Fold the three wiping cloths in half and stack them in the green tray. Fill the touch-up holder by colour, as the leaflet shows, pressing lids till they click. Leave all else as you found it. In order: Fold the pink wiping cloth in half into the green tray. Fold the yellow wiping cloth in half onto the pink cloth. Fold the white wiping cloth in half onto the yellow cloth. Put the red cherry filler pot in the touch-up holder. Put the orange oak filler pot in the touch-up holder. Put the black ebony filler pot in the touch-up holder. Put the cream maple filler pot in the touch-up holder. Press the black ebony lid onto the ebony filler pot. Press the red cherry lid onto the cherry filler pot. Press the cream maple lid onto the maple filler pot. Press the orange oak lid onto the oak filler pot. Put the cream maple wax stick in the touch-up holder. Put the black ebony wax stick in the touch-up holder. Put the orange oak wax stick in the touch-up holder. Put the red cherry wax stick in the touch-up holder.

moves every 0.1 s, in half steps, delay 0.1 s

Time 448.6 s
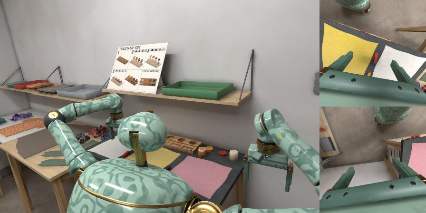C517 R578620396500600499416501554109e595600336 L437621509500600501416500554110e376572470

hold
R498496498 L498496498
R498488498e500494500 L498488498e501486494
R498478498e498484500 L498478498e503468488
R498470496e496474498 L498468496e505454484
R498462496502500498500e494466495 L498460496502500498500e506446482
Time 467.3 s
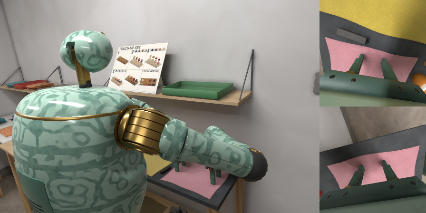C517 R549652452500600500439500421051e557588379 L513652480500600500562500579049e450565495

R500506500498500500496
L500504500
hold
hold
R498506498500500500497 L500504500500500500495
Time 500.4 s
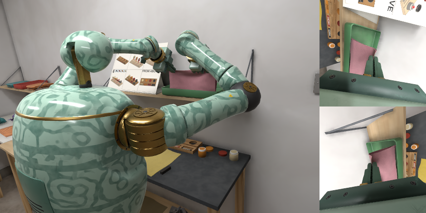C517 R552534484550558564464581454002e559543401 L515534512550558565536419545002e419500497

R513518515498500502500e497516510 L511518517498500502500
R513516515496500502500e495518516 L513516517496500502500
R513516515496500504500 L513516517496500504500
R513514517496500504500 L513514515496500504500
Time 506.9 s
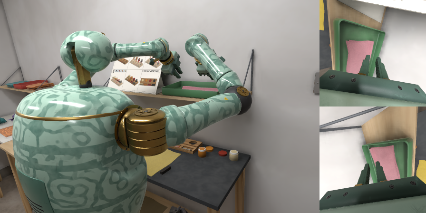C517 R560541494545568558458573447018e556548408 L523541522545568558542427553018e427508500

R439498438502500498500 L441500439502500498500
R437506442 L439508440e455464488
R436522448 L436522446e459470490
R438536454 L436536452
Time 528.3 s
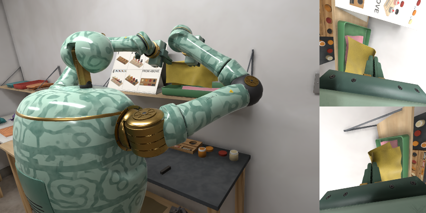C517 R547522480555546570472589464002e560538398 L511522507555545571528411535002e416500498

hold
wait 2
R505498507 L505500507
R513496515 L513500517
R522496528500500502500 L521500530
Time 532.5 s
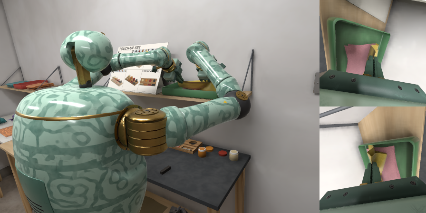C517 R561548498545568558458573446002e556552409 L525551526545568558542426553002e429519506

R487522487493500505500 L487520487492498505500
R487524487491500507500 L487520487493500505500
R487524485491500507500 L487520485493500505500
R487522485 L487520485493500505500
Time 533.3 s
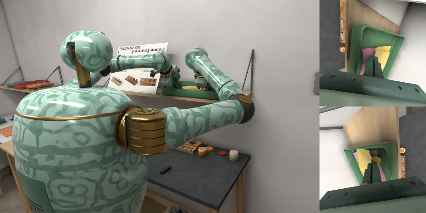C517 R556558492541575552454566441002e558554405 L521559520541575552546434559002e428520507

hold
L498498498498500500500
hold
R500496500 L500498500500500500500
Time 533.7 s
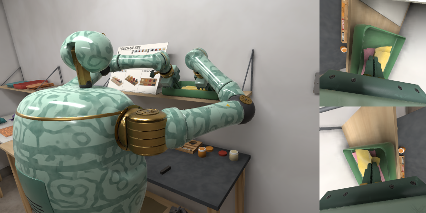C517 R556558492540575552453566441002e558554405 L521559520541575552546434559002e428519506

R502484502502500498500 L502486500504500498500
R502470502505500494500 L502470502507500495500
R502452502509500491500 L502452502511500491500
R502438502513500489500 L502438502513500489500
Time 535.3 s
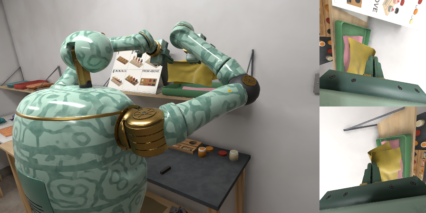C517 R548520481554547570471588463002e559538401 L512521508554547570529412537002e417501499

R464516455 L464516455
R466528457498500502500 L468530457498500504500
R471540461496500504500 L471542461495500506500
R475548468494500503500 L477548468494500503500
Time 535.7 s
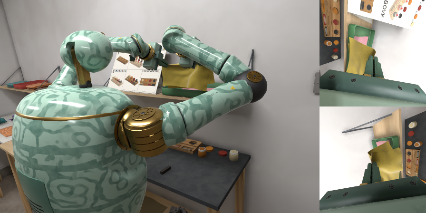C517 R541524471554547570471588463002e560534394 L505525499554547570529412537002e413497497

R482558478493500505500 L484556477493500505500
R489560485491500507500 L491562485493500505500
R495564490491500507500 L495566492492500505500
R497566492492500505500e508534495 L497564494492500505500
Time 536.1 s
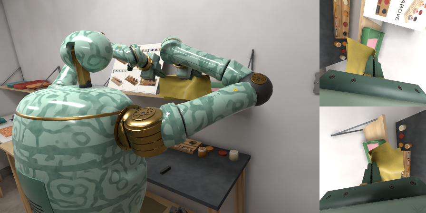C517 R538536467552553567467585458002e562535390 L502538495553552567532414541002e414497497

R497564494493500505500e506538499 L497562494493500507500
R497562494493500505500e506538497 L497564492493500507500
R499562494493500505500 L499564492493500505500
R499566494493500505500 L501566494494500503500
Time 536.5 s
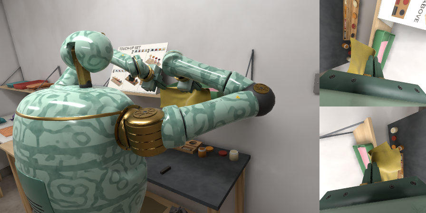C517 R537550465550558564464581454002e563543389 L502551493550558564536418545002e417501499

R500566496493500505500 L500564496493500505500
R500564496493500505500 L500564496493500505500
R502562496492500505500 L500562496492500505500
R502564496492500505500 L502564496492500505500
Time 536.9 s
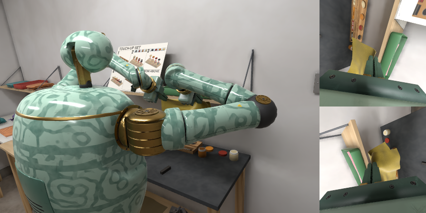C517 R537564465547563561461578451002e564551387 L502565493548562562538422549002e422506501

R504564496492500505500 L504564496491500507500
R507564495492500505500 L507564495491500507500
R508564495491500507500 L508562495492500505500
R510564495491500507500e498548482 L510562495493500505500
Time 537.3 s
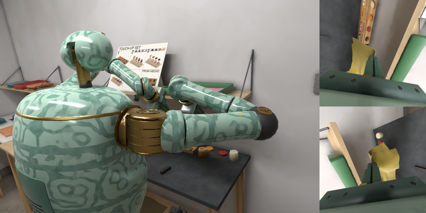C517 R539578464545569557458572446002e564559385 L503579492545568558542427554002e427513503

R510564495492500505500 L510562497493500505500
R512562495493500505500 L512562497492500505500
R514560495496500504500 L514562495493502505500
R518560496496500504500 L516560495496502504500
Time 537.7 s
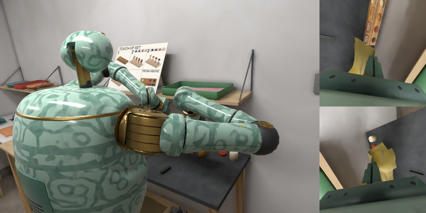C517 R541591463542574553454568442002e564568381 L506592491541573554545432558002e433521505

R522558498500500500500 L522556498500500500500
R528554498 L528554500502500496500
R534552501504500496500 L534550503504500496500
R538548503505500494500 L536546505504500496500
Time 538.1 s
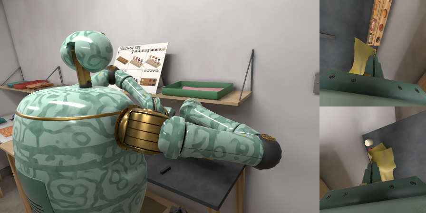C517 R547603463541574553454567442002e562575375 L512605491542573554545432558002e439531504

R540544506505500494500 L539544508504502496500
R541542508504500496500 L543540510505502494500
R547538514506500497500 L547536516505500494500
R550532521507500495500 L548530520507500495500
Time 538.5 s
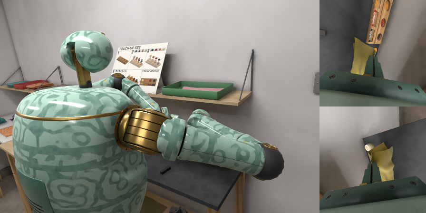C517 R555613465544571555456570444002e561579369 L520614493544570556543429555002e445540501

R550522525507498495500 L550524526
R546518528506498497500 L548516530504502496500
R538510525 L536508525505502494500
R524504518502502498500 L522504518
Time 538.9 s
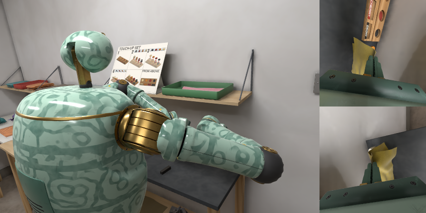C517 R566619471545567558458574447002e560581368 L531619499545567559542426553002e450548498

R511498509 L511500509502500498500
R502496502502500498500
L500498500
hold
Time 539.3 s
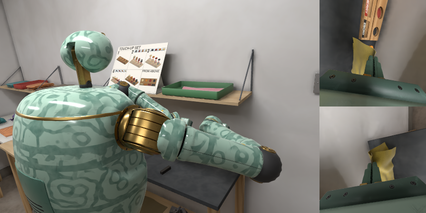C517 R568619473546566559459575448002e560581370 L533620501546566559541425552002e451550497

hold
R500500500
hold
hold
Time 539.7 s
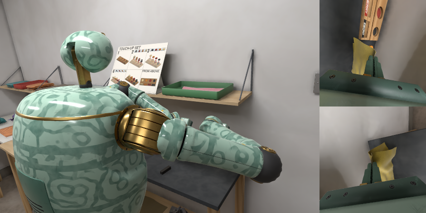C517 R568619473546566559459575448002e560581369 L533620501546566559541425552002e450550497

hold
hold
hold
hold
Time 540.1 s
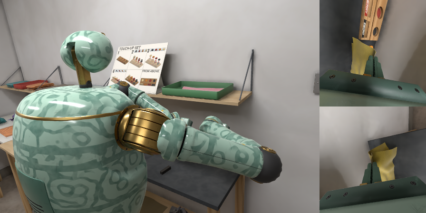C517 R568619473546566559459575448002e560581369 L533620501546566559541425552002e450550497

hold
hold
hold
hold
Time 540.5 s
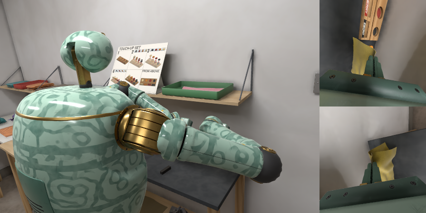C517 R568619473546566559459575448002e560581369 L533620501546566559541425552002e450550497

hold
hold
hold
hold
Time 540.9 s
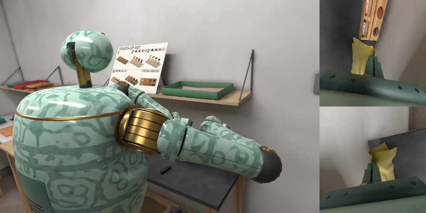C517 R568619473546566559459575448002e560581369 L533620501546566559541425552002e450550497

hold
hold
R494504495498500502500 L494504495498500502500
R491510489496500504500 L491512489496500504500
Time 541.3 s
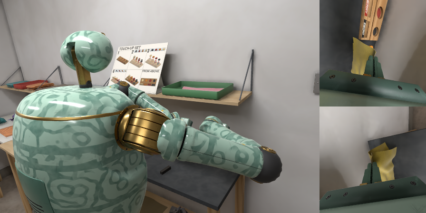C517 R568619473546566559459575448002e560581369 L533620501546566559541425552002e450550497

R485518483491500507500 L485518483492500505500
R482522478489500509500 L484522478489500509500e502500498
R480524474487500509500 L480524476487500511500
R480522474485500511500 L478522474487500511500
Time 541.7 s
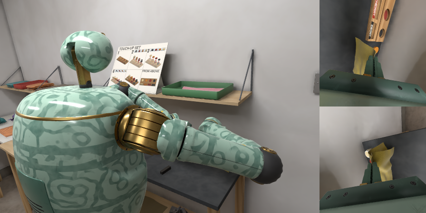C517 R565623469542572555455569443002e560581368 L530624497543572555544430556002e450551497

R478522472485500513500 L476522472485500513500
R476520472485500513500 L476520472483498513500
R476520472483500513500 L478520472483500513500
R476520472483500513500 L478520472483500513500
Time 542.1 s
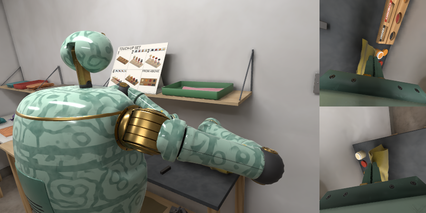C517 R560628463536581546450559436002e560581367 L525629491536581546550441564002e450552498

R478522474483500515500 L478522474483500515500
R478524474482500517500 L478524474483500515500
R480524476481500514500 L480524474483500515500
R480524476481500514500 L482524474481500514500
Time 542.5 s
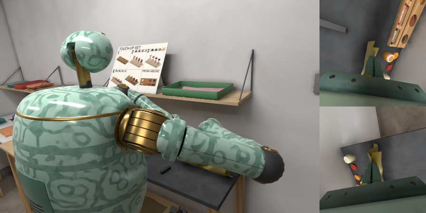C517 R556633457527590535445544430002e561580368 L521634486528589536555455570002e449554499

R480526476481500514500 L482526476481500514500
R480528476480500516500 L480528476481500514500
R482528478482500517500 L482528478481500514500
R482528478483500515500 L482528478481500514500
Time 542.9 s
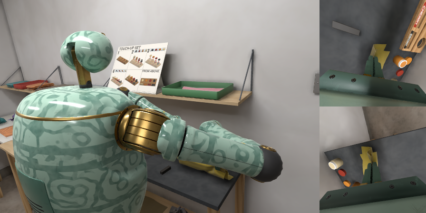C517 R552639452517596522441528424002e561581369 L517639481518596523559471575002e449557499

R482528478483500515500 L482528480483500515500
R482528478481500514500 L482530478483500515500
R482528478481500514500 L484528477481500514500
R484526480483500515500 L484526478483500515500
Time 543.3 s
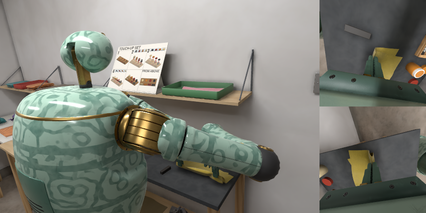C517 R548645448507599509439511422002e560582372 L514646476507599509561488578002e449563498

R485518483487500511500 L485520483487500511500
R489512487491500507500 L489512489491500507500
R495506493494500503500 L495504493
hold
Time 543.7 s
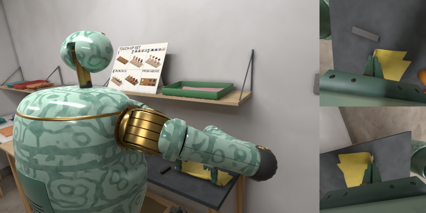C517 R546649445500600500438500421002e560583373 L511650473500600501562499579002e449567497

hold
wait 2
L498500500
R498498502 L496500502
R494498503 L494500503 B500498500
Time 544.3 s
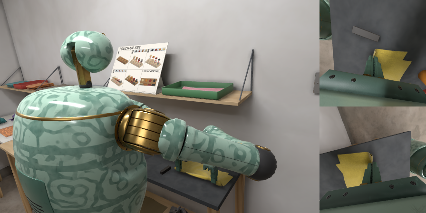C517 R546649445500600499438499421002e560583374 L511650473500600501562499579002e449567497

R490500505 L492500505 B500495500
R489500507 L490500505 B501493500
R487500509 L485500509 B501491500
R483500513 L481500512 B500489500
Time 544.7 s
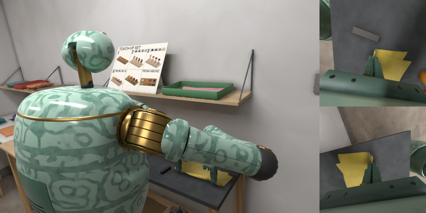C517 R546649445500600500438500421002e561583375 L511650473501600501562499579002e449567497

R479500514 L479500514 B500488500
R477498514 L479500514 B501487500
R477500516 L477500516498500502500e482490517 B501486500
R474500518 L474500518 B501485500
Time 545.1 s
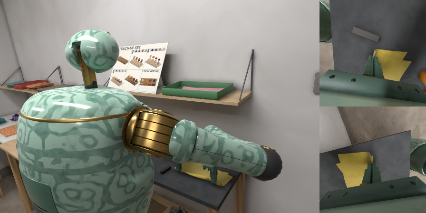C517 R546648445500600499438500421002e564584375 L511650473501600501562499579002e449566498

R474500518 L472500518 B501484500
R472500518 L472500520 B500483500
R474500518 L472500520 B500483500
R472498520 L472500518 B501484500
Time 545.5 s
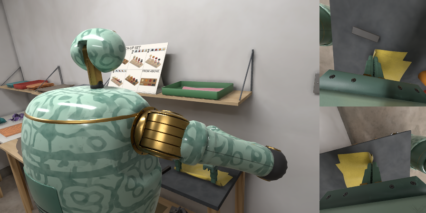C517 R546649445500600499438499421002e568585376 L511650473500600500562500579002e450565498

R474498520 L474500518 B501484499
R472498520 L474500518 B501484499
R477500514 L475500514 B501485500
R479500514 L479500514 B500487500
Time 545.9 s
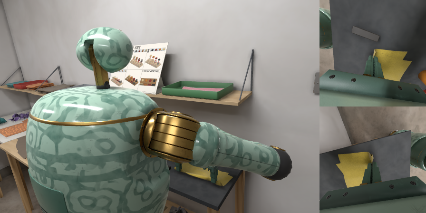C517 R546648445500600499438499421002e572586377 L511650473500600500562500579002e451564498

R479500514 L481500514 B500488500
R481498510 L481500510 B501490500
R487498509 L485500509 B501491500
R489500509 L489500509 B500493500
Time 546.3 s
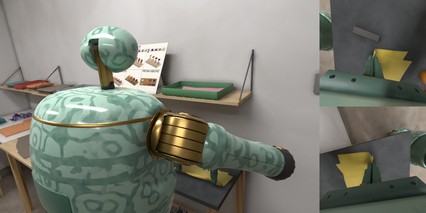C517 R546649444500600499438500421002e574587378 L511650473500600500562500579002e451564498

R492500505 L492500505 B500495500
R494498501
hold
hold
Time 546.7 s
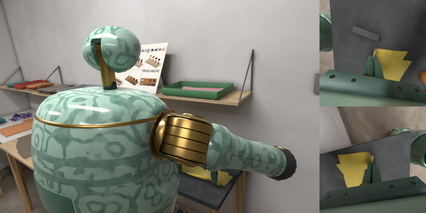C517 R546649444500600499438500421002e576587378 L512650473500600500562500579002e451563497

R500496500500500500518 L500498500500500500518
R498496500500500500521 L498494500500500500521
R496494498 L494490495500498500500
R492492495502500500507 L491484493500494500511
